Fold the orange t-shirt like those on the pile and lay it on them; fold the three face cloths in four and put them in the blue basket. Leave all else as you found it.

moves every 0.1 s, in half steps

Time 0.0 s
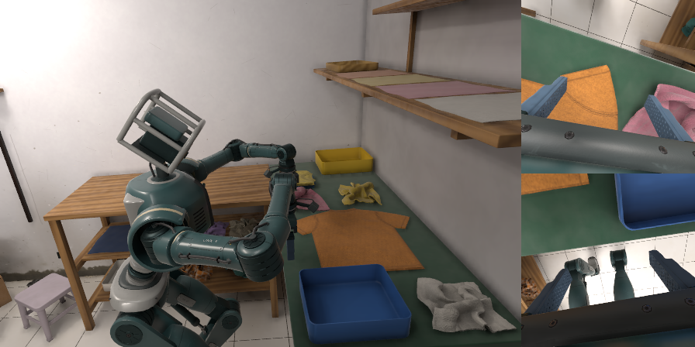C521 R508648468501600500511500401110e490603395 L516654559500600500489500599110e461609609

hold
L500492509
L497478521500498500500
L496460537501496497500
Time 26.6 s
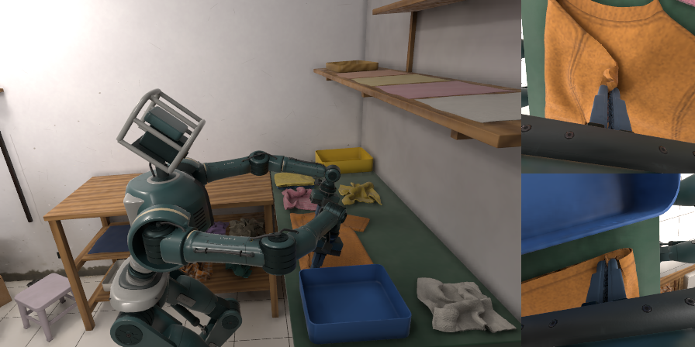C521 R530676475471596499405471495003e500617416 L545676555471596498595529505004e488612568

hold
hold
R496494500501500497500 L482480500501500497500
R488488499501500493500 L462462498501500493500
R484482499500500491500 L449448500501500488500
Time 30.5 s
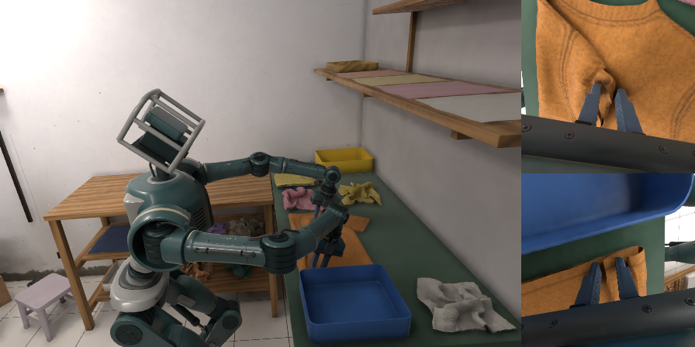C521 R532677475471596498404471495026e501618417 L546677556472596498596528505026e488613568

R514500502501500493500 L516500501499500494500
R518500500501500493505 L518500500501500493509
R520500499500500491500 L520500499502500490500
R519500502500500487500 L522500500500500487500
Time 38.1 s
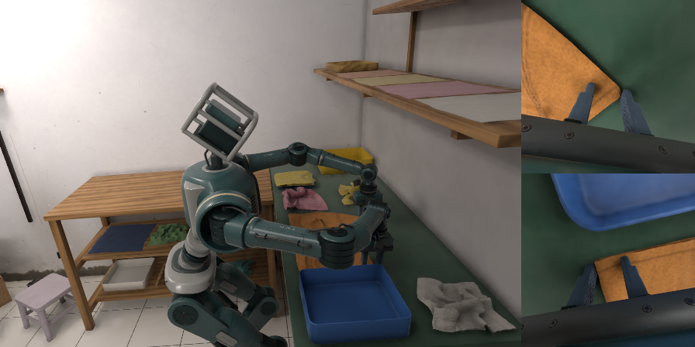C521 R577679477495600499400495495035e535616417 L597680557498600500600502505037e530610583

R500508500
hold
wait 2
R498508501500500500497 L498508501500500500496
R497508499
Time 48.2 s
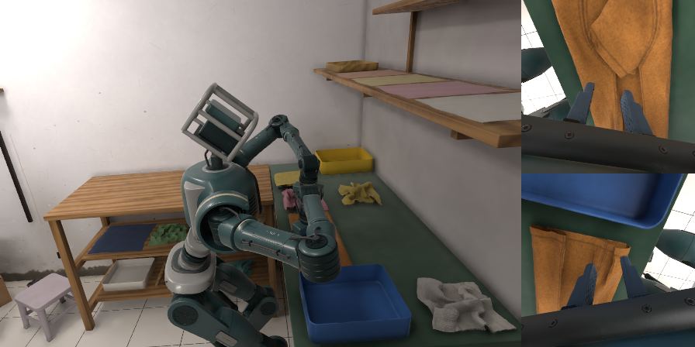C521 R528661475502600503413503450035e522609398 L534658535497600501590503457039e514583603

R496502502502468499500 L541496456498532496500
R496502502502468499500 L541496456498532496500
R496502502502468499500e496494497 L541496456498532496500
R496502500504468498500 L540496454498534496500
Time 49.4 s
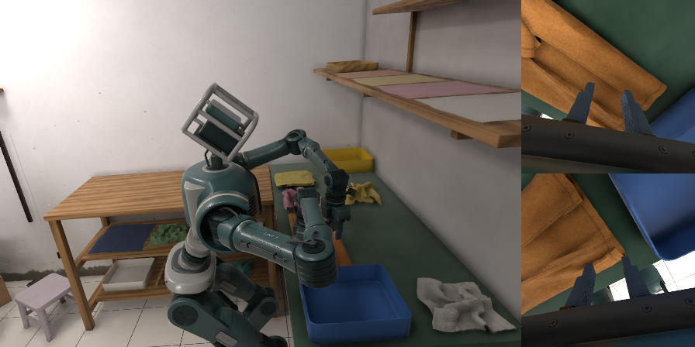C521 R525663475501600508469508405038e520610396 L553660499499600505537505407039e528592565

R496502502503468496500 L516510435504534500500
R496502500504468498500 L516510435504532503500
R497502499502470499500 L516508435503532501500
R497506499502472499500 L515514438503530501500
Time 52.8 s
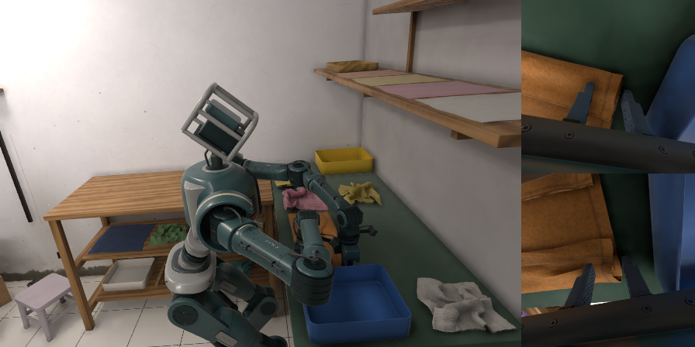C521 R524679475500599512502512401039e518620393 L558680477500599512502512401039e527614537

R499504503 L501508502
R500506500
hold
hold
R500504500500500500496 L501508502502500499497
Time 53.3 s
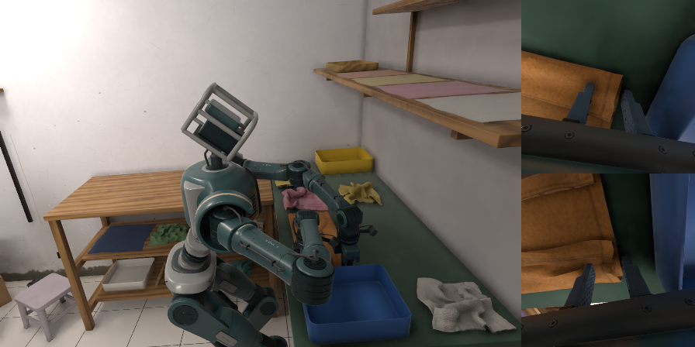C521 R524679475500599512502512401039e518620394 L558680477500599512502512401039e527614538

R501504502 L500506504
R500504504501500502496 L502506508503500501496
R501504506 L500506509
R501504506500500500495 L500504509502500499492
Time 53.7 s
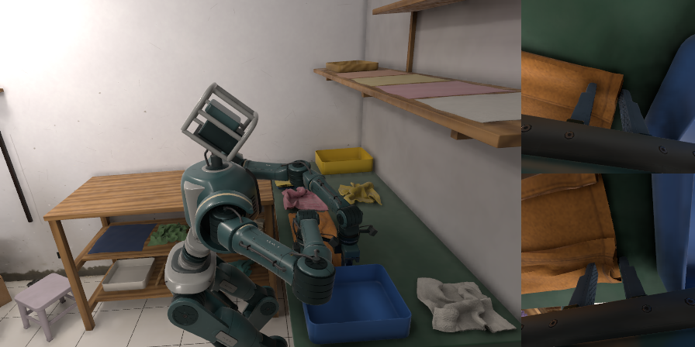C521 R524679476500599512502512401031e519620394 L558680477500599511502511401033e527614538

R501504506 L501506511
R500504504500498500496 L502504508500500500497
R500504504 L502504508
R500504504498500501496 L501506506503500501495
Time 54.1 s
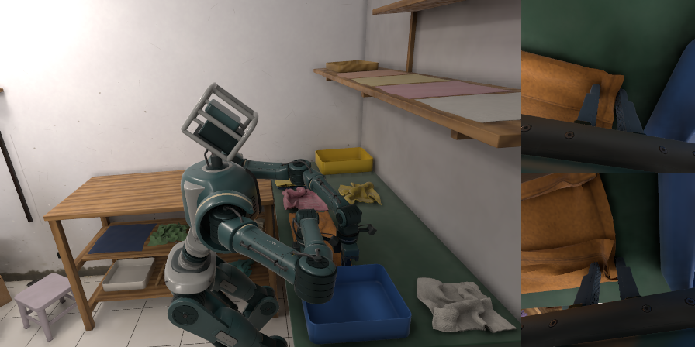C521 R524679477500599512503512401023e519620395 L557680479500599511502511401023e528614540

R500504504 L501504506
R500504504500500500495 L501506506500500500496
R500504504
R500506504498500501496 L503506505500500500496
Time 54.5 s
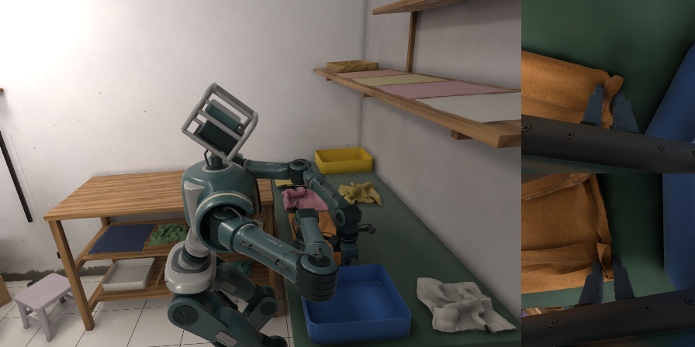C521 R524679478500599512503512401015e520620396 L557680480500599512502512401015e528614540

R500504504 L501506506
R500504504501500502494 L501506506500500500494
R499506507501500502494 L502506508500500500494
R499506507 L502506508
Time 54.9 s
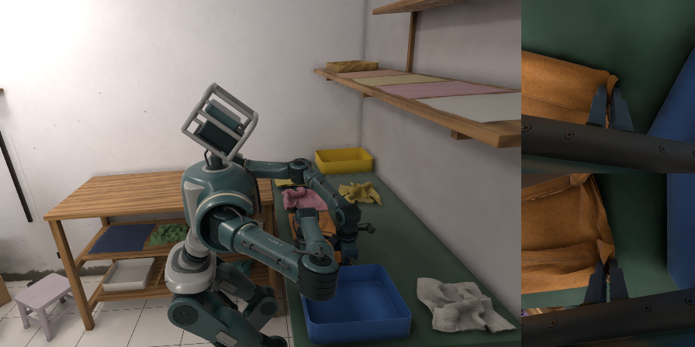C521 R525679479500599512502512401006e522620397 L557680480500599512502512401007e528614542

R498504505 L502506508
hold
R498504501500500500490
hold
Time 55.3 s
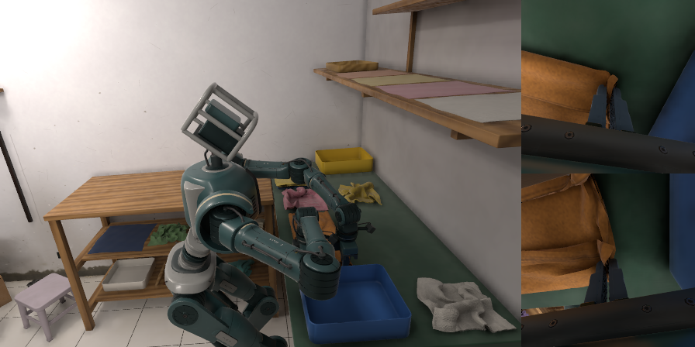C521 R524679480500599512502512401005e522620398 L557680481500599512502512401007e528613542

hold
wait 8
R499504503 L503504505
R499494507 L503494510
R499482512 L501482515
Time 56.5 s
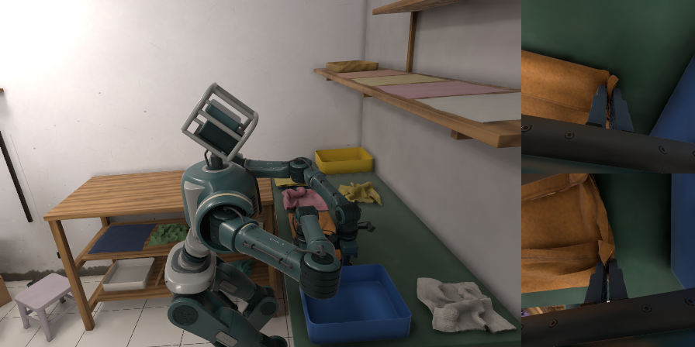C521 R524678481500599512502512401005e523620398 L557679482500599512502512401007e529613543

R499468521 L501468520500498500500
R500460527498498501500 L500460527498498501500
R499460531 L500462533
R499464536498500501500 L499464536498500501500
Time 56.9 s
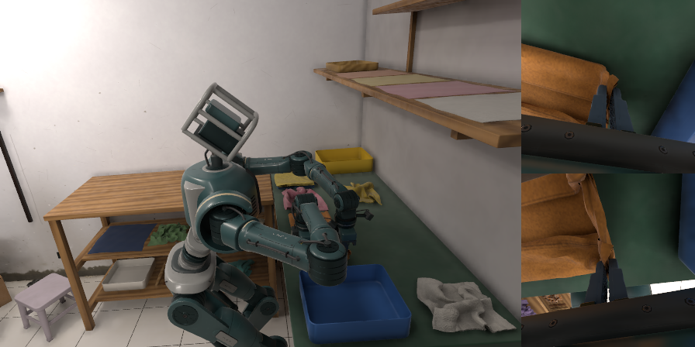C521 R524670487499599511503511401005e528616404 L557671488500599511503511401007e530609550

R500464538498500501500 L499464536498500501500
R500464538497500499500 L500464538497500499500
R498466538497500499500 L500464538497500499500e501476544
R498466538496500500500 L498464537498500501500e498476543
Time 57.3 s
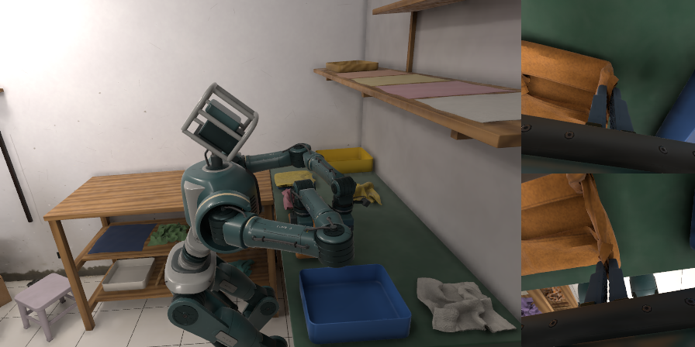C521 R524662495499600509503509400005e534612414 L557663497500600509503509400007e531604560

R500464538 L498464537498500501500e497474539
R500464538498500501500 L500466538498500501500
R500464538498500501500 L500464538496500502500
R500466538497500499500 L500464538
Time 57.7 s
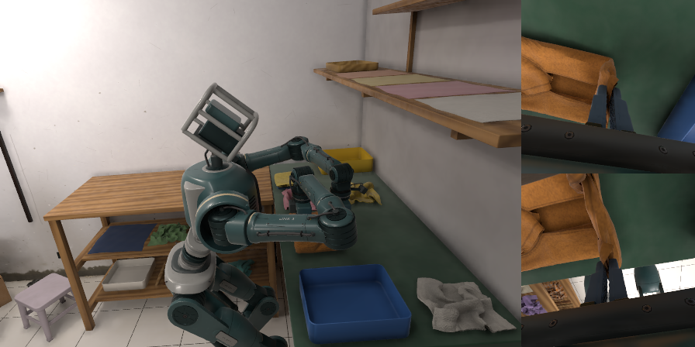C521 R524654503499600507503507400005e538607424 L557655505499600507503507400007e530599569

R498464538497500499500 L500464538497500499500
R498464538497500499500e508468549 L498466537497500499500
R500464538496500500500e506468546 L498464537
R500466538e504472545 L499464536498500501500
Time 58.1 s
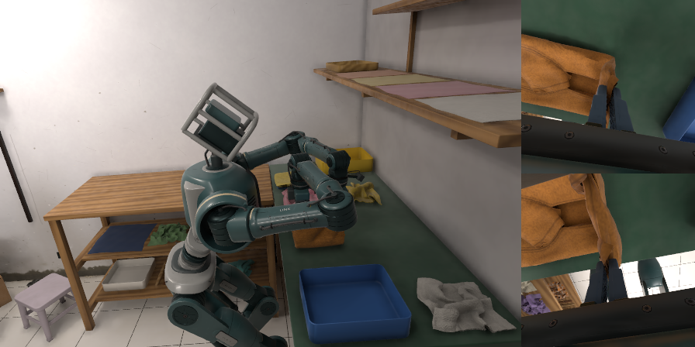C521 R524647510499600505503505400005e540600434 L556648512500600505503505400007e528596578

R500466538498500501500 L499466536498500501500
R500466538 L500466538497500499500
R499468540497500499500 L499468540496500500500
R498472543496500500500 L499474545
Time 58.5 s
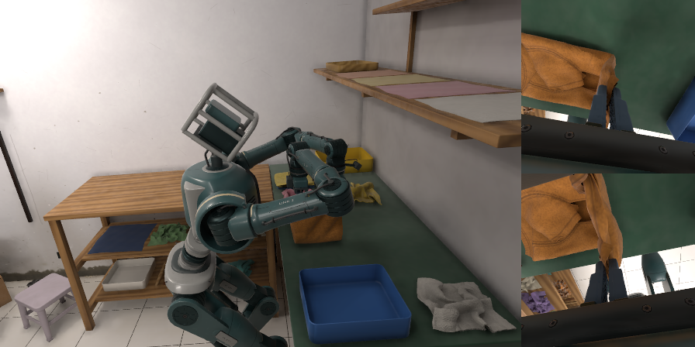C521 R523639520499600503503503400005e540595444 L556640521500600503503503400007e525594586

R500478547496500500500 L500478547498500501500e482488542
R499480545 L499478545497500499500
R498484538497500499500 L499482536497500499500
R500488527 L500488527
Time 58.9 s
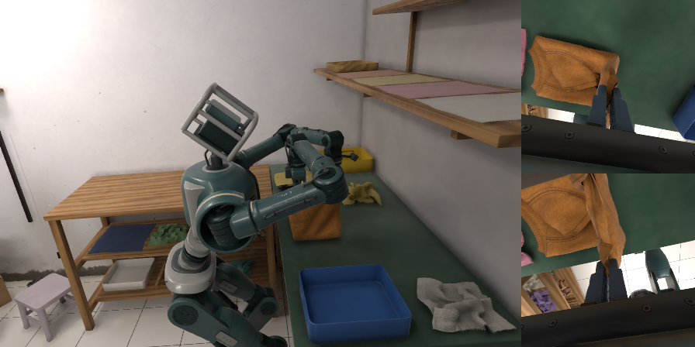C521 R523635528499600500503500400005e539592455 L556636529500600501503501400007e522592594

R500494513 L501494515
R500498504 L500498504
hold
hold
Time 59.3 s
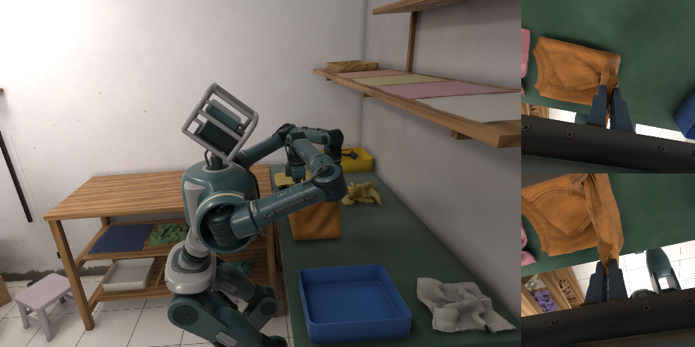C521 R523634530500600500503500400005e539591457 L556635531500600501503501400007e521592596

L500500500498500501500
hold
R501500497 L501500497 B499501500
R501500493 L501500493 B499503500
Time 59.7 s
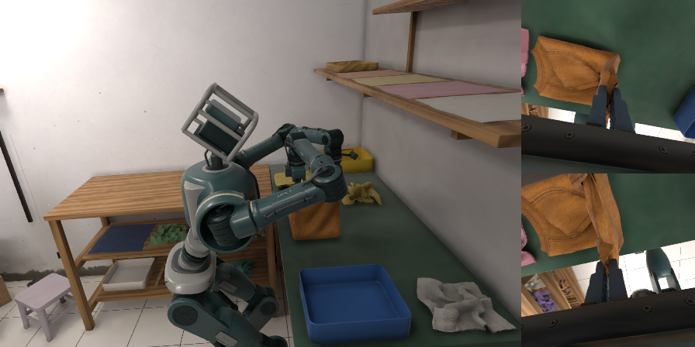C521 R523634530500600500503500400005e539591457 L556635531500600500503500400007e521592596

R499500489 L499500489 B500504500
R501500488 L501500488 B501506500
R504500485 L504502485 B500508500
R502500481 L502500481 B500509500
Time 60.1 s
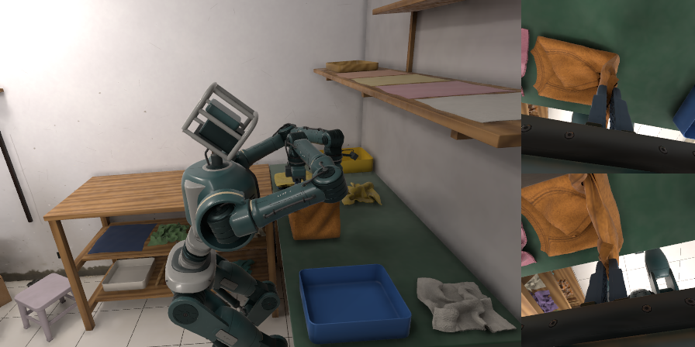C521 R523634530499600500503500400005e539591457 L556635531500600500503500400007e522592596

R500500478 L500500478 B500510500
R501500475 L501500475 B500512500
R503500474 L503500474 B500513500
R503500474 L503500474 B500514500
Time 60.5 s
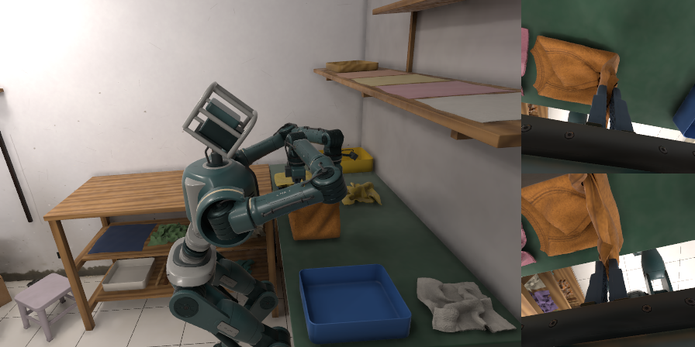C521 R523634530500600500503500400005e539592457 L556635531500600500503500400007e523592597

R503500470 L503500470 B500515500
R502500468 L502500468e506492471 B500515499
R502500468 L502500468 B500516499
R503500465498500501500 L504500467 B500516500
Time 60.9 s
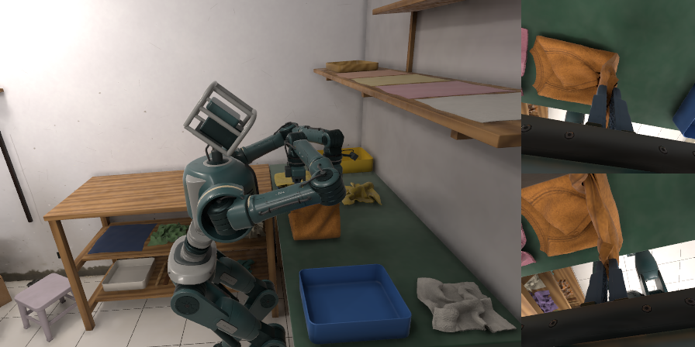C521 R523634529500600500502500400005e538593456 L556635530500600500503500400007e524591597

R504500467 L504500467 B500516500
R502500468 L502500468 B500516500
R502500468 L502500466 B500516500
R502500468 L502500468 B500516500
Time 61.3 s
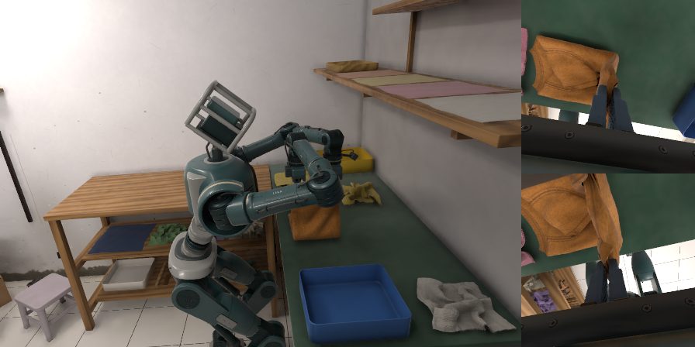C521 R523634529499600500503500400005e536594456 L556635530500600500503500400007e525591597

R503500470 L503500470 B500516500
R504500471e492498469 L504500471 B500515500
R503500474 L503500474 B500513500
R501500475 L501500475 B500512500
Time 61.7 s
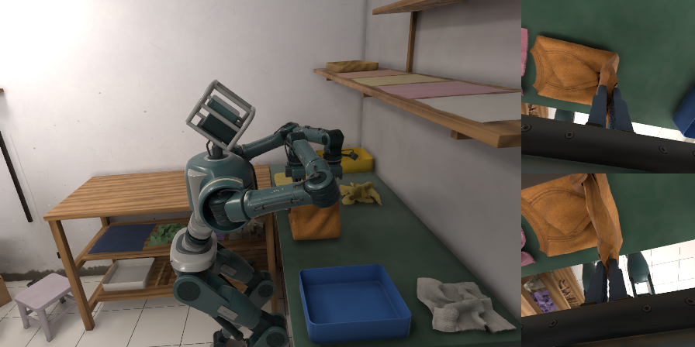C521 R523634529499600500503500400005e534595456 L556635530500600500503500400007e525591597

R501500475 L501500475 B500511500
R501500479 L501500479 B500510500
R502500481 L503500483 B500509500
R502500486 L502500486 B500507500
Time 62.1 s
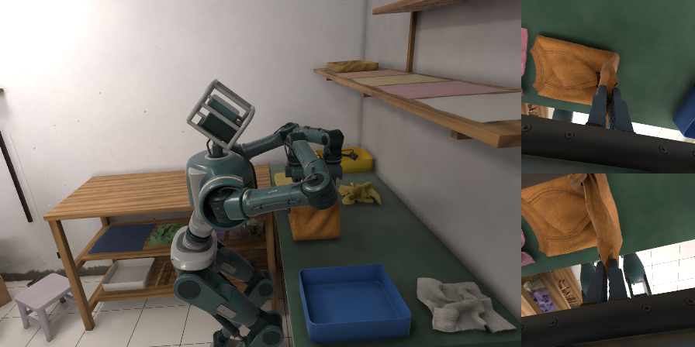C521 R523634529499600500502500400005e532596456 L556635530500600500503500400007e525591597

R502500490 L501500488e498494487 B500505500
R500500491 L500500491 B500504500
hold
hold
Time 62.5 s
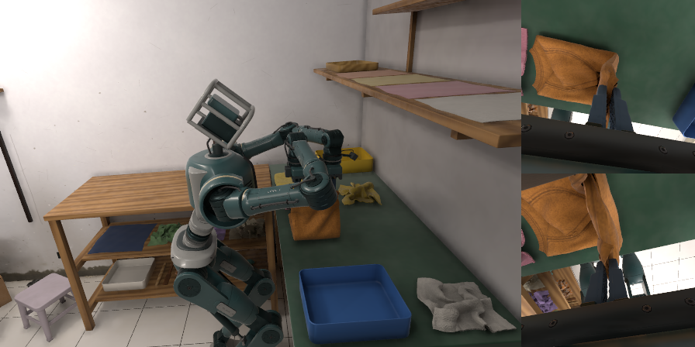C521 R523634529499600500503500400005e531596456 L556635530500600500503500400007e524591597

hold
hold
hold
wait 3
R500506509 L500506509498500501500
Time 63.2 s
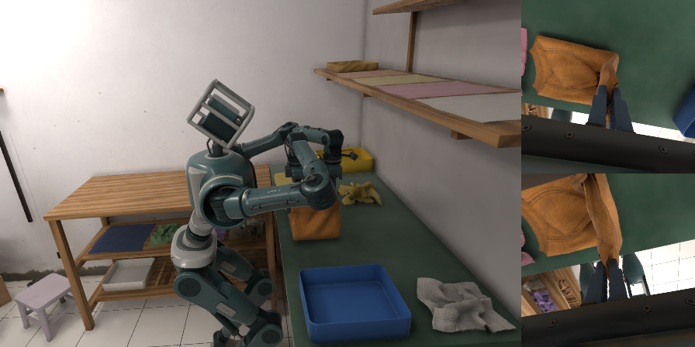C521 R523634529499600500503500400005e531596456 L556635530500600500503500400007e524591597

R500512518497500499500 L500512518497500499500
R500520529495500498500 L502520528496500500500
R500524533493500499500 L500524533494502501500
R499526536 L501528535494502501500
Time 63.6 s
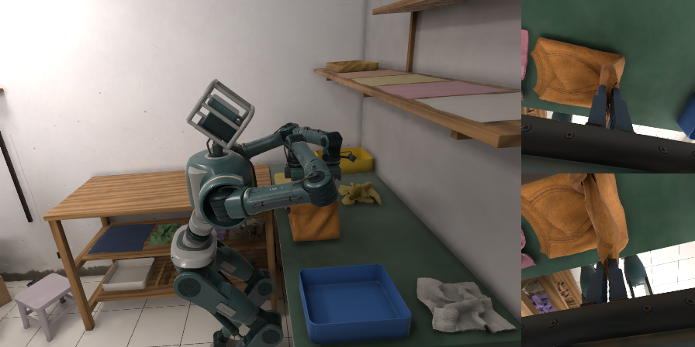C521 R523638535500600496502496400005e534596463 L556639536500600497503497400007e525593605

R499528536496500500500 L501528535494500501500
R500530533495500498500 L500530533496500500500
R498530532496500500500 L498530534496500500500
R498532532496500500500 L499530531496500500500e494514543
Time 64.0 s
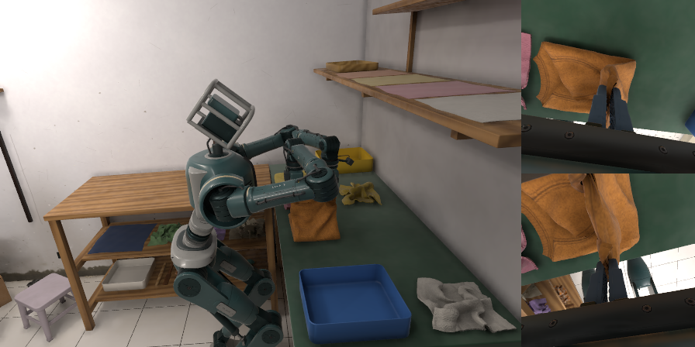C521 R523645542500600493502493400005e537598472 L556646543500600493502493400007e525598614

R499532531496500500500 L499532531496500500500e493514541
R499532531496500500500 L499532531496500500500e492516539
R499530531496500500500 L499532531496500500500
R499530531496500500500 L499530531496500500500
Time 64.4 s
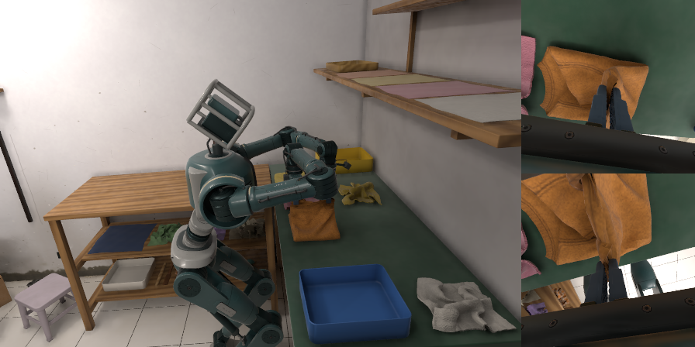C521 R523652549500599489502489401005e538601481 L556653550500599490502490401007e523601623

R498532532496500500500 L499530531493500499500
R498532532496500500500 L500532533
R500530533496500500500 L500532533496500500500
R499532531495500498500 L499530531496500500500
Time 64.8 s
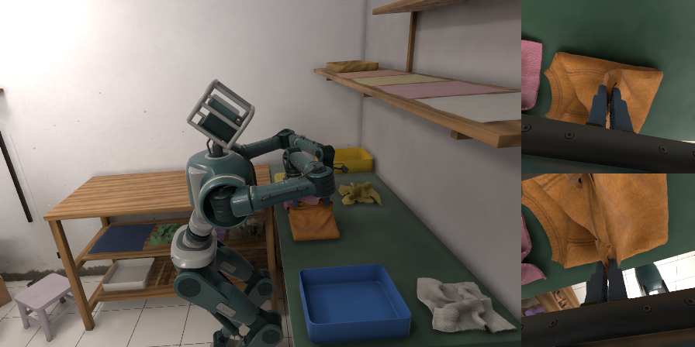C521 R522659556500599486502486401005e539604490 L556660557500599486502486401007e521606631

R499532531495498498500 L499532531496500500500
R499532531496498500500 L499532531496500500500
R499530531496500500500 L499532531496500500500
R499532531496500500500 L500532533496500500500
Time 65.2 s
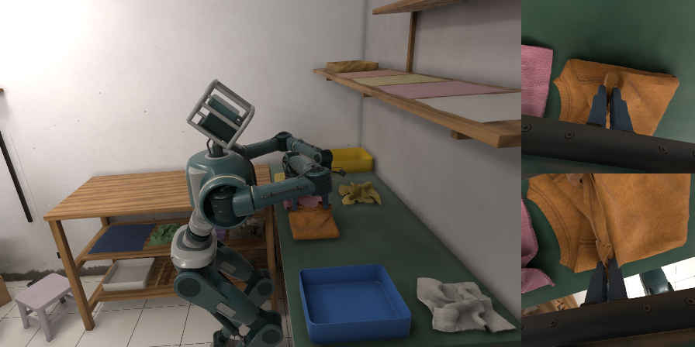C521 R522666563501598482503482402005e538607500 L555667564500598482502482402007e518611638

R498530532496500500500 L499530531494500501500
R498530532494500501500 L500530533493500499500e477514535
R499528531493500499500 L499528531493500499500
R500524527495500498500 L500524527494500501500
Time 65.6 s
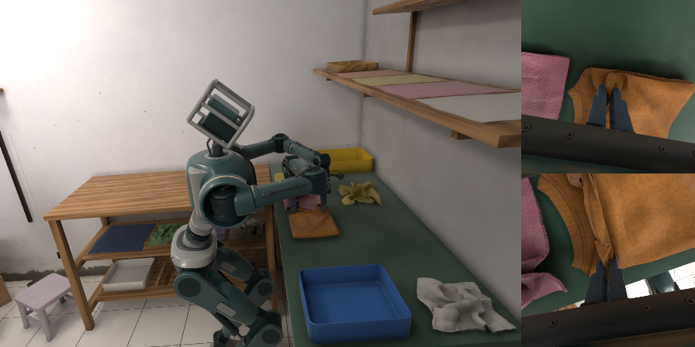C521 R522672570501597477503477403005e536610509 L555673571501597477502477403007e513615645

R499518521496500500500 L501518520496500500500
L501508511
R499502503 L500502504
hold
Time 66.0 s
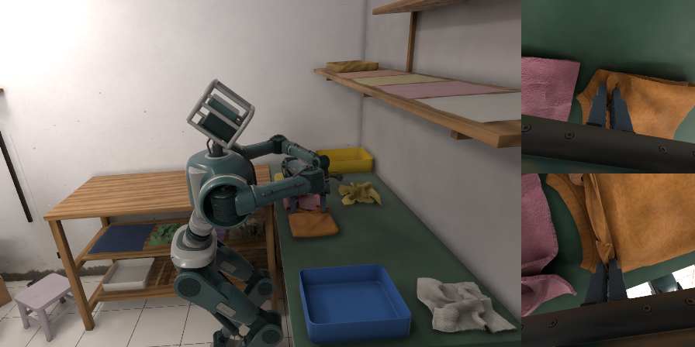C521 R522674573501597475503475403005e535612513 L555676574501597475502475403007e511617648

hold
hold
R500500500
hold
L503500501
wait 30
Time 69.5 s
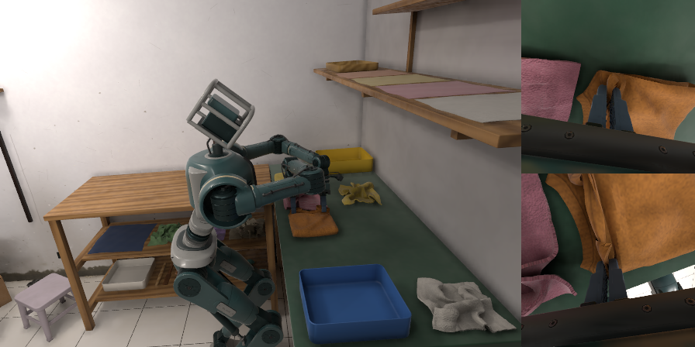C521 R522675573501597476502476403005e535612513 L555676574501597476502476403007e511617648

R501502502500500500510 L498502501500500500507
R501504506500500500517 L497502504500498500515
R501502511 L497502508
R500500513503500501511 L499500512503500501508
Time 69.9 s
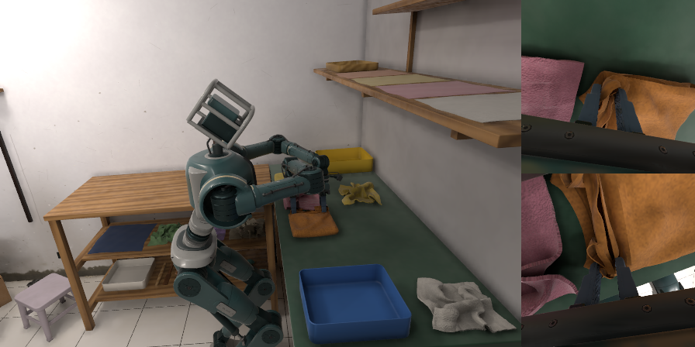C521 R522675575501597476502476403026e534612514 L555676575501597476503476403026e511617648

R499500516506500499500 L501500515507502501500
R499502516509500500500 L500502518509500500500
R501502520511500499500 L499502521511500499500
R500500522512500501500 L500500522512500501500
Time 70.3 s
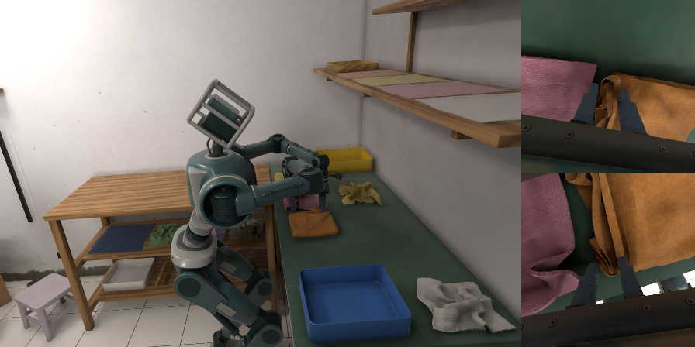C521 R522675578501598482502482402029e534613514 L555676579501598482503482402028e510616649

R498498523513500500500 L501498521513500500500
R500498522513500500500 L500498522513500500500
R500498522513500500500 L500496522513500500500
R500494522513500500500 L500494522513500500500
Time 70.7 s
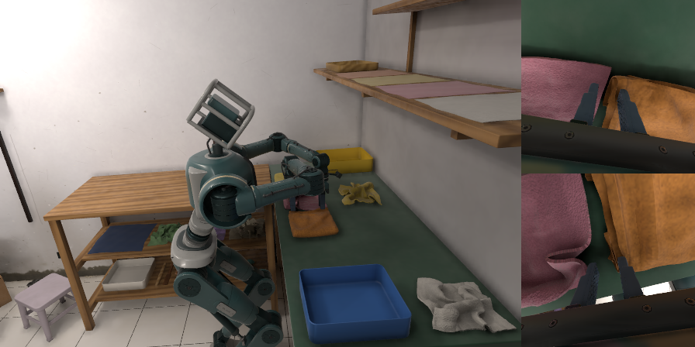C521 R522675583500600491503491400029e534614514 L555676584500600491503491400028e511614648

R501484520513500500500 L499486521513500500500
R501474515513500500500 L499476516512500501500
R501462506 L500462504507500501500e502470495
R500454496502500499505 L499452494504500500506
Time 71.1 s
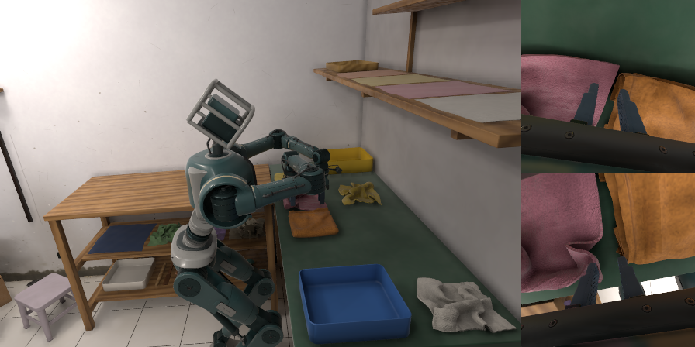C521 R522668586500600500503500400029e535612512 L555669587500600500503500400028e511610647

R500450478500500500500 L500450478
R501454460500500500512 L501454460500500500511
R502464444503500501500 L502464444503500501500
R502474435507500501505 L502474435507500501505
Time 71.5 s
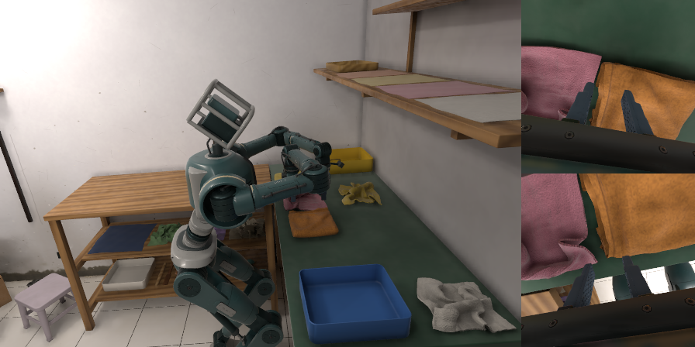C521 R522659576500600502503502400045e537607504 L555660577500600502503502400044e515605641

R502486426507500501500 L500488427507500501500
R501498424507500501505 L501498422506500499505
R500506427507500501500 L502506426506500499500e531490425
R502510430507500501500 L502510430507500501500
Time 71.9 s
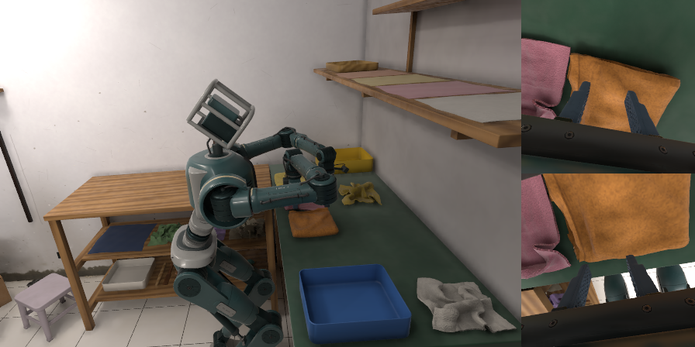C521 R522659560500600508503508400051e539608485 L556660561500600507503507400050e522602626

R501512442504500500500 L501510442506500499500
R500512453e496502444 L500512453
R500506473500500500500 L501506475
L501502493500500500500
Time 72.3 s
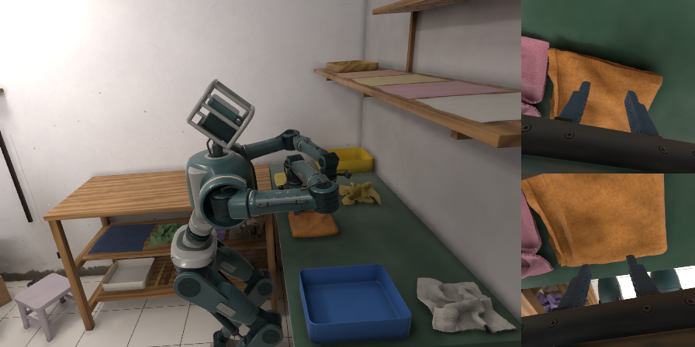C521 R522660552500600510503510401051e539609473 L556661553500600510503510401050e525603615

L500500500
hold
R499500498 L499502498
R501504488 L499504489
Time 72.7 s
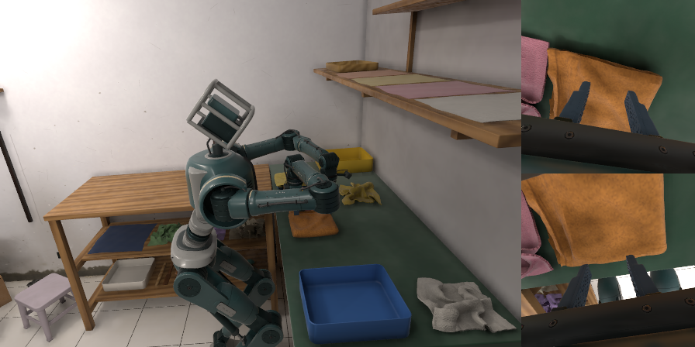C521 R522660552500600510503510400051e538609473 L556662552500600510503510401050e526603615

R502508477503500501500 L500508478503500501500
R502514462 L501512464
R502516453504502500500 L498516454503500501500
R501516451 L497516453504500500500
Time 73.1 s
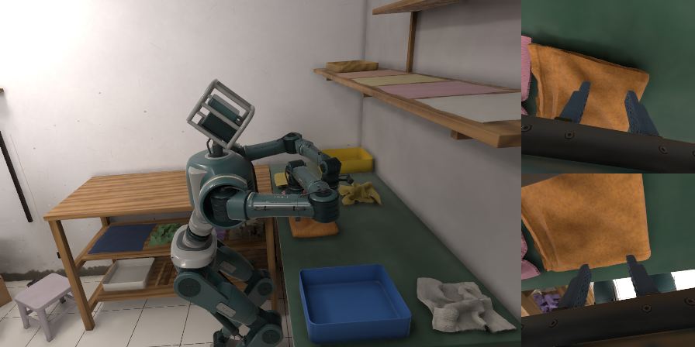C521 R523663543500599512502512401051e537611464 L556665544499599512503512401050e527605608

R501518451503500501500 L499518452
R502524457503500501500 L500524458502502499500
R502530463503500501500 L500530467502502499500e502508462
R501530475502500499500 L500530478502500499500
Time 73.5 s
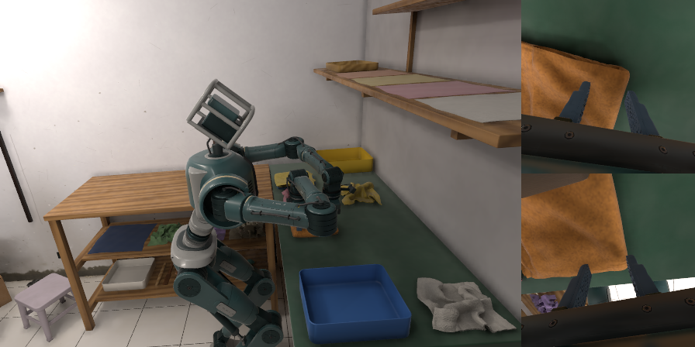C521 R523669534499599514502514401051e532615452 L556670536499599514502514401050e528607597

R499526485 L500524487
R499516494 L500516496
L500506500500500500500
hold
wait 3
